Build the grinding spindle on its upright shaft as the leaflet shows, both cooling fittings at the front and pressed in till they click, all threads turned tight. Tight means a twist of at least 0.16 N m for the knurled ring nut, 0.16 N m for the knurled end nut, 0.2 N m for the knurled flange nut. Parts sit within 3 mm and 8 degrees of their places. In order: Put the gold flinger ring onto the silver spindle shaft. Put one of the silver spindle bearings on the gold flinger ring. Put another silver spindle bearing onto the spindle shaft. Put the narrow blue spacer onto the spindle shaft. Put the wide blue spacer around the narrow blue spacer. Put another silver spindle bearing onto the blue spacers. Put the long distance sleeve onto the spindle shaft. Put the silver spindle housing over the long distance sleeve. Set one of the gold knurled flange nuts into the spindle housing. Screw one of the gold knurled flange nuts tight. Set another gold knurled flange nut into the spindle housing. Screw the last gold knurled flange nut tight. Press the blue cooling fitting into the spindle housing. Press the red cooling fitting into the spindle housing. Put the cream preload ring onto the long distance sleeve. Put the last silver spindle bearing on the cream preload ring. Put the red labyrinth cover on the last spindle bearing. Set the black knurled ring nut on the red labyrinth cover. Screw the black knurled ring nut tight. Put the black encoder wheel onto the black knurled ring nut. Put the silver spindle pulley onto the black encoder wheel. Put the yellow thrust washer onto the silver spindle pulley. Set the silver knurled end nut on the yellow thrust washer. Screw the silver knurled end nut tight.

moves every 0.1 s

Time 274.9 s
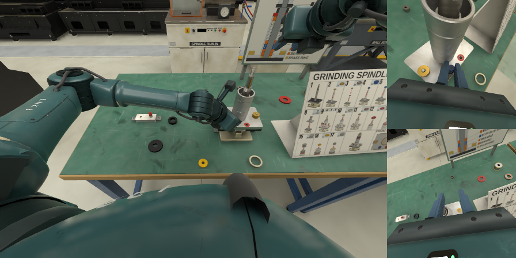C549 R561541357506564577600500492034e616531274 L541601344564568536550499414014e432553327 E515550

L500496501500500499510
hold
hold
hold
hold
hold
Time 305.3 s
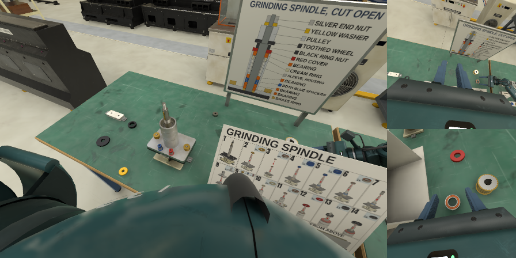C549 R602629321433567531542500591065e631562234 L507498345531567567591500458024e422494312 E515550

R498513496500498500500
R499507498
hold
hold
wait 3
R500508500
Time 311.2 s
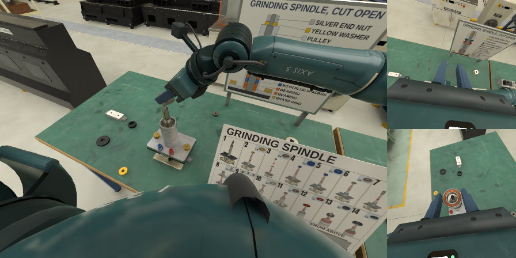C549 R480564335432567530540499592046e589532294 L507498345531567567591500458024e422493312 E515550

R495503501
R498501500
hold
hold
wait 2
R499511501500500500490e498502501
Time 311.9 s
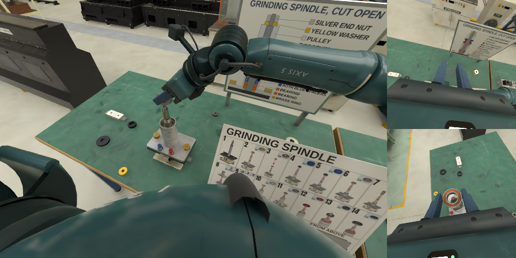C549 R479565335432567530540499592045e588533294 L507498345531567567591500458024e422494312 E515550

R497521502
R497522501
R499518500
R500515500
R501515500
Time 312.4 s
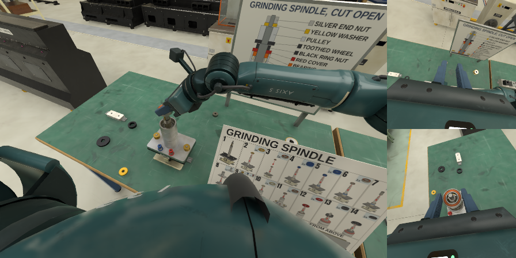C549 R478577336432567530540499592045e587538295 L507499345531567567591500458024e422494312 E515550

R501517500
R500519500
R500516500
R500513499
R500513500
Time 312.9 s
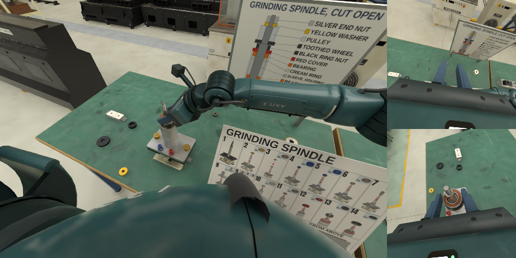C549 R478585335432567530540499592045e587543294 L507499345531567567591500458024e422494312 E515550

R500515500
R501510501
R501503502
R499501501
R498501501
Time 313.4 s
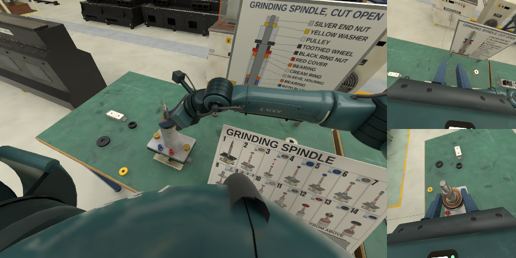C549 R478589336432567530540499592045e586546294 L507499345531567567591500458024e422494312 E515550

R499500499
R500500498
R501500498
R502500498
R503501500
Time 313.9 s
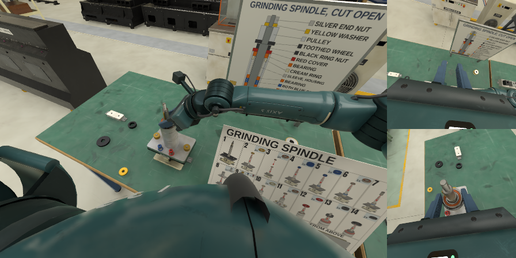C549 R478589335432567530540499592045e587546294 L507499345531567567591500458024e422494312 E515550

R502501501
R501501502
R500500502
R499500501
R498500500
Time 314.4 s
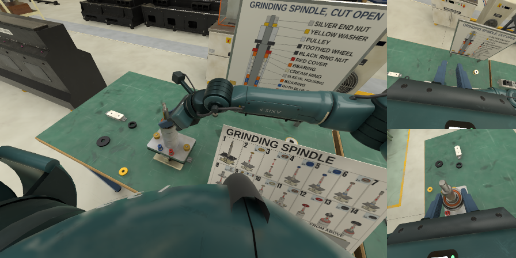C549 R478589336432567530540500592045e586546294 L507499345531567567591500458024e422494312 E515550

R499500498
R500500497
R501500498
R502500499
R502501500
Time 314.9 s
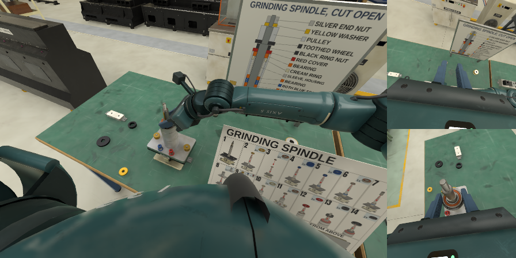C549 R478589335432567530540499592045e587547294 L507499345531567567591500458024e422494312 E515550

R502501501
R501501501
R500501500
Re499497501
hold
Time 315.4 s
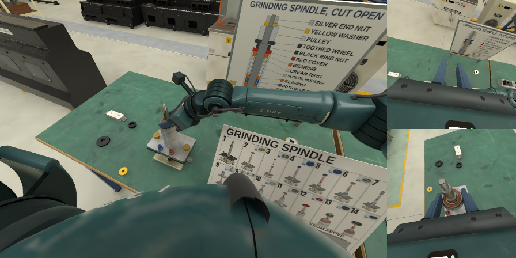C549 R478589335432567530540499592045e586546294 L507498345531567567591500458024e422494312 E515550

hold
hold
R500499500500500500510
R500499500500500500509
hold
